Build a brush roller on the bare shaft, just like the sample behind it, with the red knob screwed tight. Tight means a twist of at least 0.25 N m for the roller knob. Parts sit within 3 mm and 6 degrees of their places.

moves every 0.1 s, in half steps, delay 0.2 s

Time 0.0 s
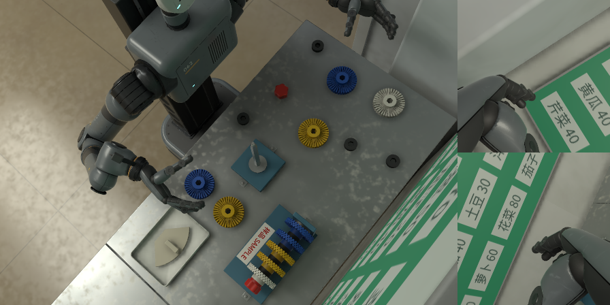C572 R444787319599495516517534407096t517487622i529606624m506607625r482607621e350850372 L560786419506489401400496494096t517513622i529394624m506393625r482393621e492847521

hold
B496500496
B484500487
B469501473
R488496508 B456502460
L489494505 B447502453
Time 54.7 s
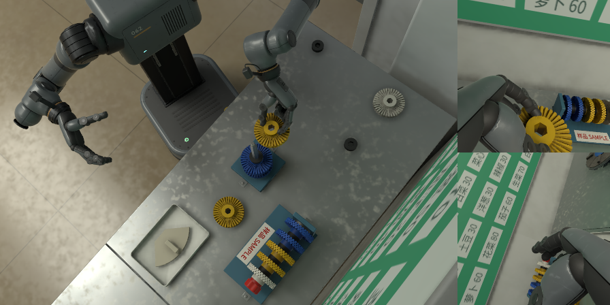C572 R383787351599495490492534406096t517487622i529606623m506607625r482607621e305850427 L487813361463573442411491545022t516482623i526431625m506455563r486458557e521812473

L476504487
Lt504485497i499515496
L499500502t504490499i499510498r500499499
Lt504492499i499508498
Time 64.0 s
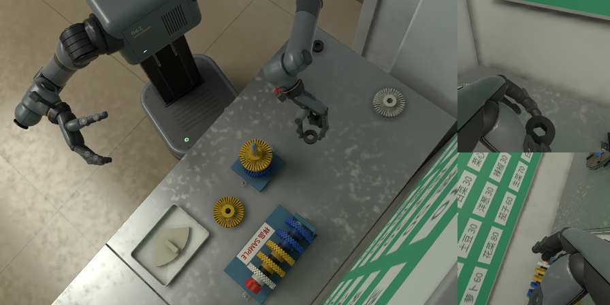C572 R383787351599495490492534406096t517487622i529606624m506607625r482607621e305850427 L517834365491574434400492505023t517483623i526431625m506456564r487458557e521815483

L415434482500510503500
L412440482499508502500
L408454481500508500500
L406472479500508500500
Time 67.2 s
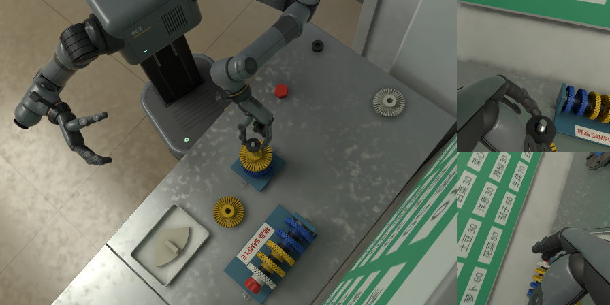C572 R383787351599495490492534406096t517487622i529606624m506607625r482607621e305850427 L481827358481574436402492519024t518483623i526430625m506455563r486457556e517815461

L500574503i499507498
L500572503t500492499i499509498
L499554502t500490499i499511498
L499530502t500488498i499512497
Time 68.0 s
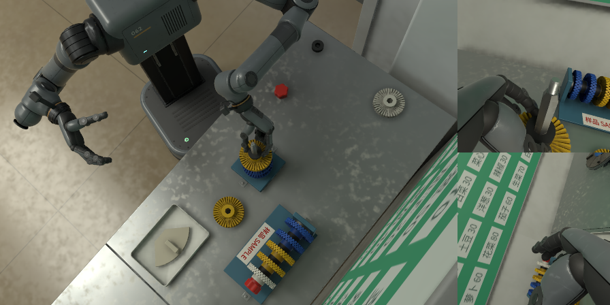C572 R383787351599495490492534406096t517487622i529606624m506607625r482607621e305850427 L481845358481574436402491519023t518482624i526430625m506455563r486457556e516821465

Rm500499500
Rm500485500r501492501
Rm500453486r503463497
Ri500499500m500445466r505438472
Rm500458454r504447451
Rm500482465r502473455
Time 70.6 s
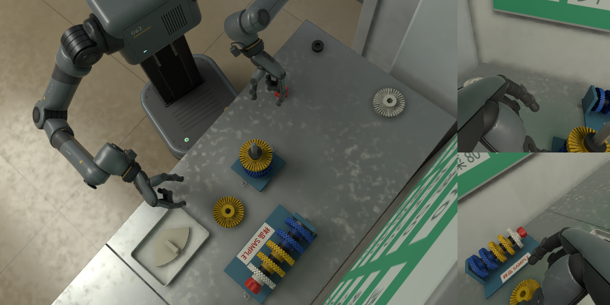C572 R428846323582556513507513401036t517511624i527582625m506544575r487540567e315844390 L492819396481574436402492519037t517490624i527417625m506456574r487460566e522799504

R562576459492490525500e562502451 L504490511
R556568464493490520500e558502458 L502498501
R544550474494492516500
R526530485496496510500
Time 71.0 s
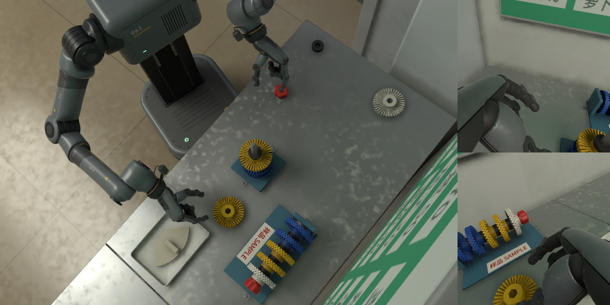C572 R440862315570569516513510401036t517510624i527582625m506544575r487540567e327845380 L493817398481574436402491519037t517490624i527417625m506456574r487460567e519793511

R511510494
hold
hold
hold
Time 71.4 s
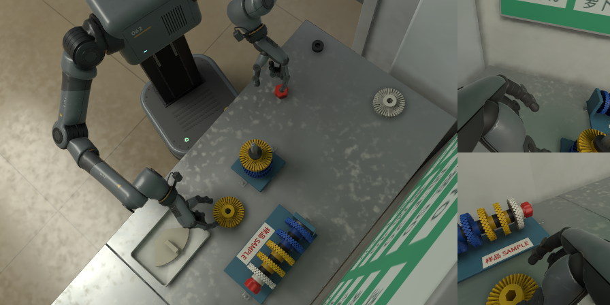C572 R442864314568571516514509401036t517510624i527582625m506544575r487540567e331845377 L493817398481574436402491519037t517490624i527417625m506456574r487460567e519793511

R516514503500498500500
R533532508500494500500
R543552511500492500500
R542562510500492500500
R526552507500494500500
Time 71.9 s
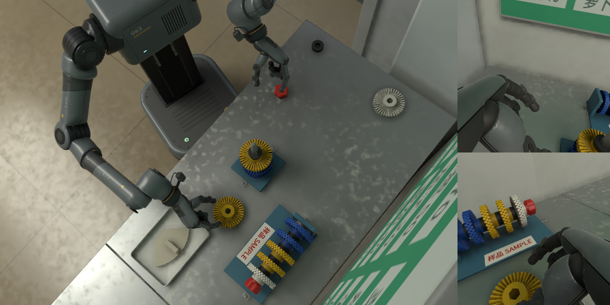C572 R448871315567572519517509402036t517510624i527582625m506544575r487540567e335846377 L493817398481574436402491519037t517490624i527417625m506456574r487460567e519793511

R509532502e513512509
R502516501
Rt499500500
Ri500501500
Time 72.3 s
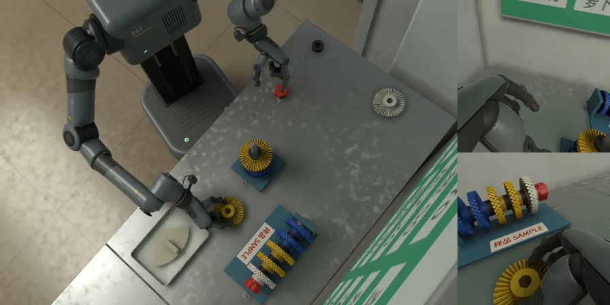C572 R452878316567571521520509403037t518510624i527582625m506544575r487540567e339849378 L493817399481574436402491519037t517490624i527417625m506456574r487460567e519792512

hold
Rt498502500i500498500
R499506502t498508500i499492500
R502502501t499511500i499488500
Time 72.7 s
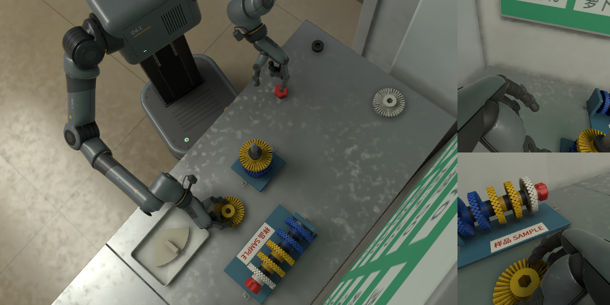C572 R452878316567571520520509402036t518510624i527582625m506544575r487540567e339849378 L493817399481574436402491519037t517490624i527417625m506456574r487460567e519793512

Ri499488500
Rt499509500i499489500
Rt499509499i500499499
R499502502t499500499i500496499
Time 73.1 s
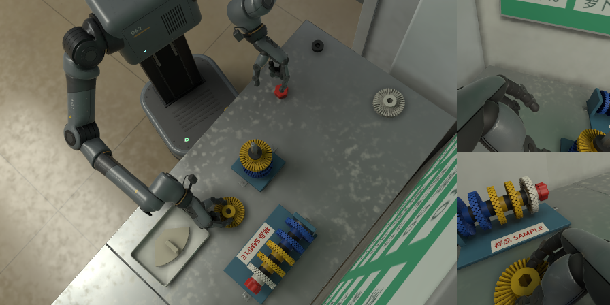C572 R452878316567571521520509403024t518518624i526572626m506544575r487540567e339849378 L493817398481574436402491519037t517490624i527417625m506456574r487460567e519793512

R499486502t499506498i499490497m500500499r500500499
R499462502499500502500t500511498i499483496m500500497r500500497
R501430508t502515498i499484496
R501410517t502510499i499491498m500500497r500500497e493482483
R502402525t503512499i499490498m500500497r500500497e496480483
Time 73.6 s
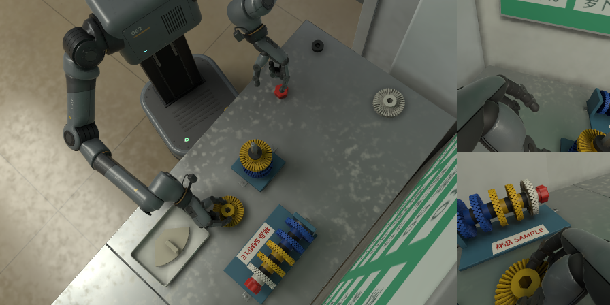C572 R452872317566572520520509402023t516517624i525569625m506544573r487540565e338846376 L493817398481574436402491519037t517490624i527417625m506456574r487460567e519793512

R501404533t503513498i499488497m500500497r500500497e495478482
R500404537t503515497i499486496m500500497r500500497e497476479
R500406540t503516497i499484495m500500497r500500497e503476479
R501406541t503517497i499483495m500500497e507474477
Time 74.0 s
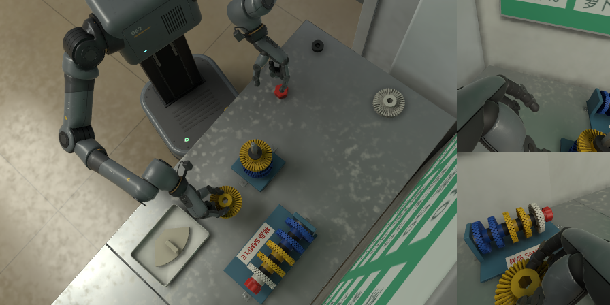C572 R452852322567572520520509402023t517518624i526569625m506544569r487540561e337842372 L493817398481574436402491519037t517490624i527417625m506456574r487460567e519793512

R503406540m500500497r500501498e511470475
R501408541m500500497r500501498e517470475
R502410544
R502416549
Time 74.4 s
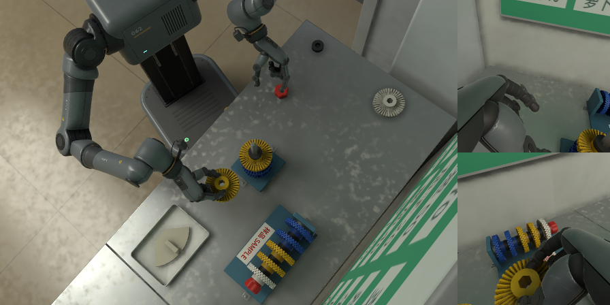C572 R453829332567572519519509402022t517518624i526569625m506544565r487541558e339836367 L493817398481574436402491519037t517490624i527417625m506456574r487460567e519793511

R504426556m500501499r500501499
R502454555
R502480547502498501500e512496495
R502496525
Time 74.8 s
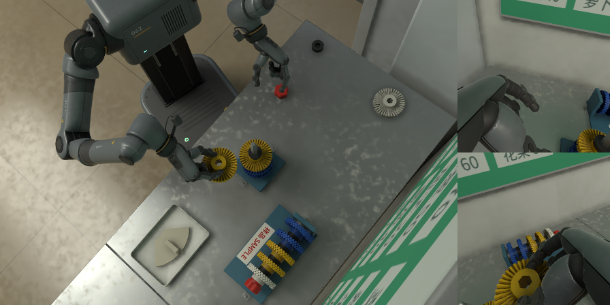C572 R453814343567572519519508402023t517518624i526569625m506545563r487542556e343830362 L493817398481574436402491519037t517490624i527417625m506456574r487460567e519793511

hold
R500500500t504514497i499486496r500501500
Rt503509499i499491498
R502498501t503507499i499493498
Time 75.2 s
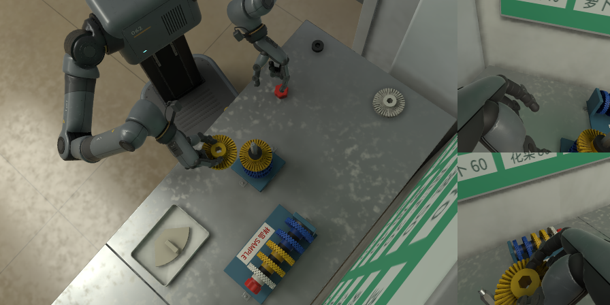C572 R453813347566572520520509402023t517518624i526569625m506545563r486542556e344830362 L493817398481574436402491519037t517490624i527417625m506456574r487460567e519793512

R516500506
R535500512
R556502517500502500500
R574502522e569494488
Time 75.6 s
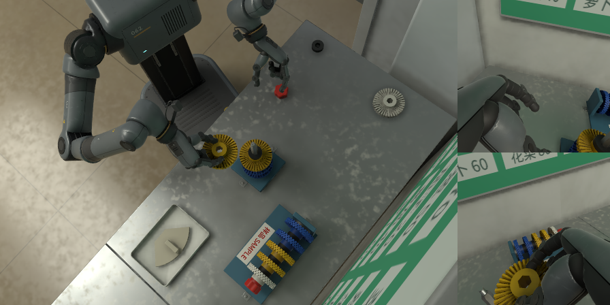C572 R455813347566572520520509402024t518517624i526569625m506545563r486543556e347829361 L493817398481574436402491519037t517490624i527417625m506456574r487460567e519793511

R577502525500502500500t501509499i499491498e573496492
R570504524t501510499i499490498e565494496
R549508517t501512498i499488497
R525512508t502514498i499486497
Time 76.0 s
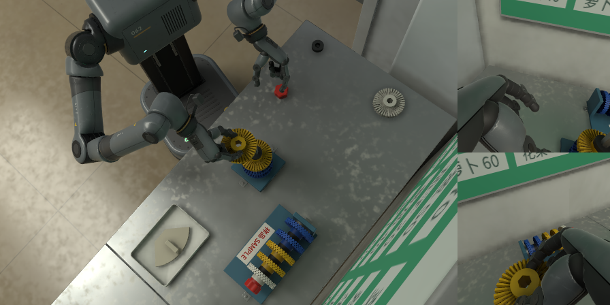C572 R473814353566572519518509402024t518517624i526569625m506545563r486543556e362828359 L493817398481574436402491519037t517490624i527417625m506456574r487460567e519793512

R507510504t502512498i499488497
Rt502508499i499493498
hold
hold
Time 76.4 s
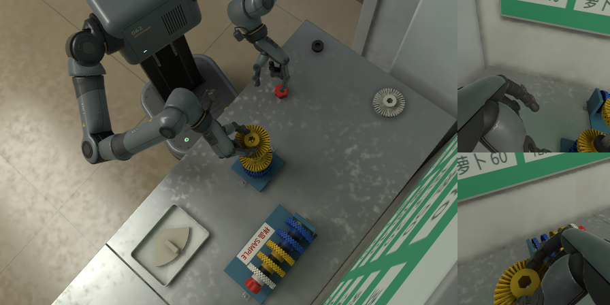C572 R476816354567572519518509402023t518517624i526569625m506545563r486543556e364828359 L493817398481574436402491519037t517490624i527417625m506456574r487460567e519793512

hold
R500502500
R498504499
R500508500
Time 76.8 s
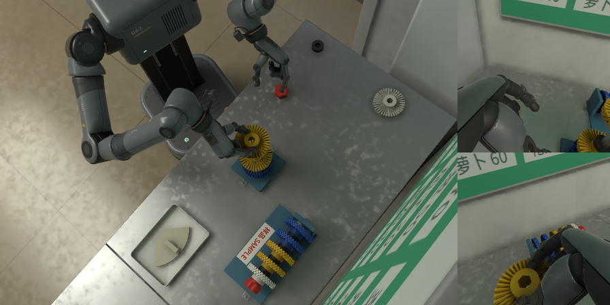C572 R476816354567572519518509402024t518517624i526569625m506545563r486543556e364828359 L493817398481574436402491519037t517490624i527417625m506456574r487460567e519793512

R500510500
R500510500
R499510502500502500500
R499512502
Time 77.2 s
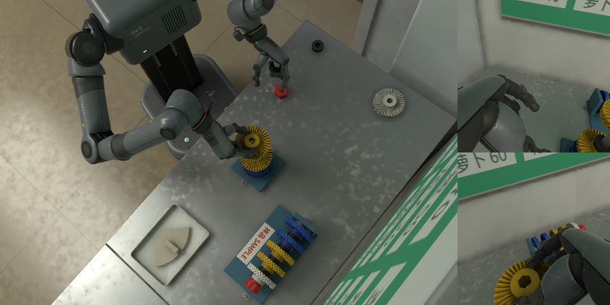C572 R476818354567572519518509402024t518517624i526569625m506545563r486543556e363829360 L493817398481574436402491519037t517490624i527417625m506456574r487460567e519793512

R500512500
R500510500
R500510500
R500510500
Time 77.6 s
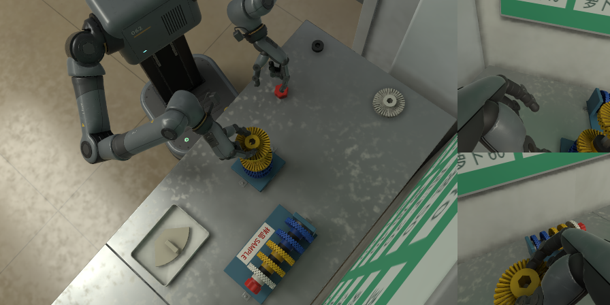C572 R476821354567572519518509402024t518517624i526569625m506545563r486543556e362830360 L493817398481574436402491519037t517490624i527417625m506456574r487460567e519793512

R498510499
R498512499
R500512500
R500510500
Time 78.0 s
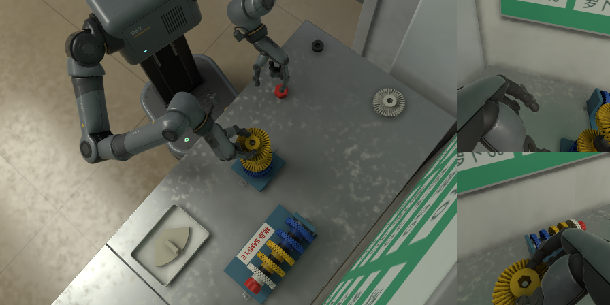C572 R476823354567572519518509402024t518517624i526569625m506545563r486543556e361831361 L493817398481574436402491519037t517490624i527417625m506456574r487460567e519793512

hold
hold
hold
R500524500e495516509
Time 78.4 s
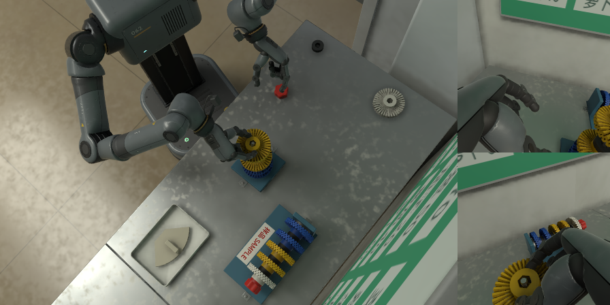C572 R476824354567572519518509402024t518517624i526569625m506545563r486543556e361831361 L493817398481574436402491519037t517490624i527417625m506456574r487460567e519793512

R501550498e487528515
R501560498
R501554498
R500540500
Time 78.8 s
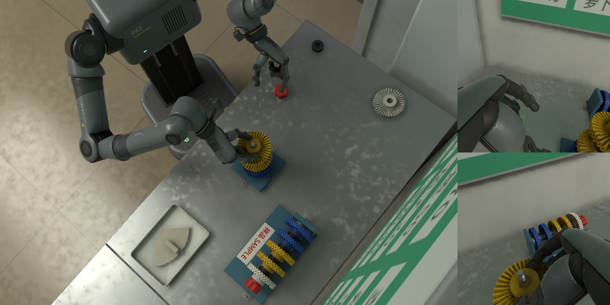C572 R476834354567572519518509402024t518517624i526569625m506545563r486543556e359836363 L493817398481574436402491519037t517490624i527417625m506456574r487460567e519793512

R500522500
R500510500
Rt500509499i499492499
R501504498t500511498i499490498
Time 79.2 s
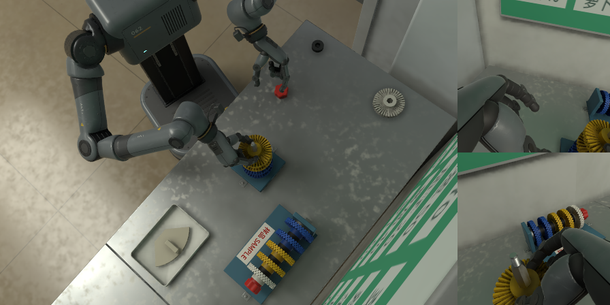C572 R476838354567572519518509402024t519517624i526569625m506545563r486543556e357837364 L493817398481574436402491519037t517490624i527417625m506456574r487460567e519793511

Rt500513498i499489497
Rt500511499i499491498
R500506500t500504500i500497500
Rt500499500i500501500
R500506503i500502500
R500504503t500498500i500503500
R499496504t500498500i500503500
R495486503t500494500i501508500m500500502r500499502
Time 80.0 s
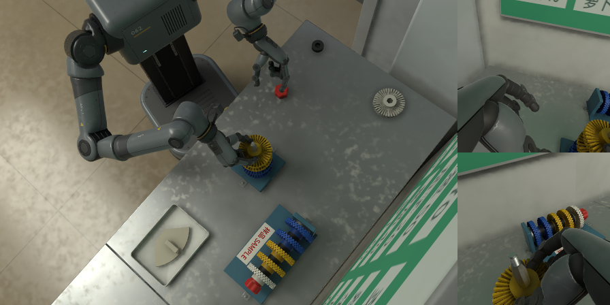C572 R476838354567572518518509402026t519515624i526570625m506545563r486543556e357837364 L493817398481574436402491519037t517490624i527417625m506456574r487460567e519793511

R476470495t499492500i501512500m500499506r500499505
R452460485t498496500i501509500m500498507r500499505e466490497
R430462476t498499500m500499507r500499505e443492501
R417468470t499501500m500500506r500499505e428490506
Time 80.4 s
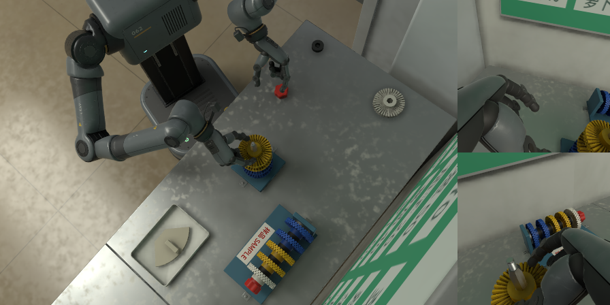C572 R469832352567572519518509402038t518509624i527582625m506543570r487542561e353836364 L493817398481574436402491519037t517490624i527417625m506456574r487460567e519793512

R410476466r500499504e417488513
R410484466r500499503e413490520
R410490466e415490527
R414492470e421492532
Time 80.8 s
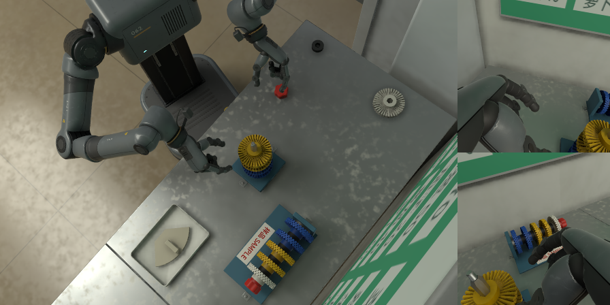C572 R452827346567572519517509402037t517509624i527582625m506544574r487541566e336833366 L493817398481574436402491519037t517490624i527417625m506456574r487460567e519793512

R432496478
R454498483
R477498490
hold
